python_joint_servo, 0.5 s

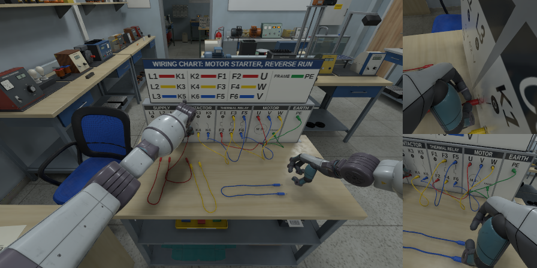R joints 104 77 -120 106 -114 18 -123, 640 -398 909, 3 43 -90, 100 -8 0, 13, tips 24 35 133, 26 81 135, 9 54 93. L joints 72 8 -45 49 24 -81 135, 965 79 878, 45 -45 -77, 6 -85 53, 0, tips 20 -43 134, 27 -70 138, 9 -56 78. Torso joints 532. Base. Head 0 38. Camera 161 0 1521, 79 0 -62, 0 -100 0
right.servo_j([1.811, 1.343, -2.087, 1.846, -1.988, 0.309, -2.155])
right.gripper.move(0.013)
right.move_thumb(0.024, 0.035, 0.133)
right.move_index(0.026, 0.081, 0.135)
right.move_middle(0.009, 0.054, 0.093)
left.servo_j([1.253, 0.133, -0.781, 0.863, 0.413, -1.409, 2.363])
left.gripper.move(0.000)
left.move_thumb(0.020, -0.043, 0.134)
left.move_index(0.027, -0.070, 0.138)
left.move_middle(0.009, -0.056, 0.078)
torso.move(0.532)
base.move(0.000, 0.000, 0.000)
head.move(-0.001, 0.663)

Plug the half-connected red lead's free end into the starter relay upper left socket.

right.servo_j([1.619, 1.201, -1.867, 1.917, -2.490, 0.539, -1.541])
right.move_index(0.026, 0.082, 0.135)
right.move_middle(0.009, 0.055, 0.093)
left.servo_j([1.146, 0.318, -0.783, 1.278, 0.455, -1.585, 2.340])
left.gripper.move(0.014)
left.move_thumb(0.023, -0.033, 0.134)
left.move_index(0.026, -0.082, 0.136)
left.move_middle(0.009, -0.056, 0.086)
